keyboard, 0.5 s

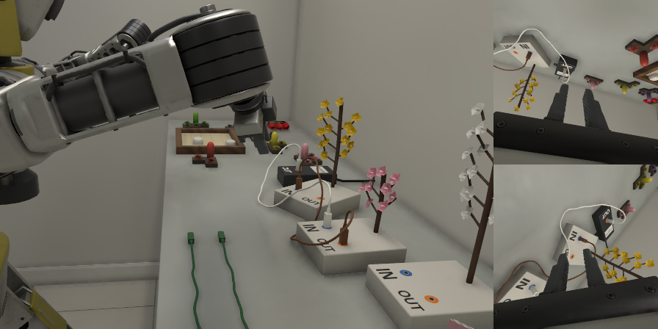R 43 203 841, 30 75 59, 4 -63 78, 25. L -117 156 1060, 67 71 23, -33 0 94, 25. Base. Camera 385, 1 29 96, 100 -4 0

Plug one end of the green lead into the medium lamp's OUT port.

R> a30 f10 s51 i9 e19 j27
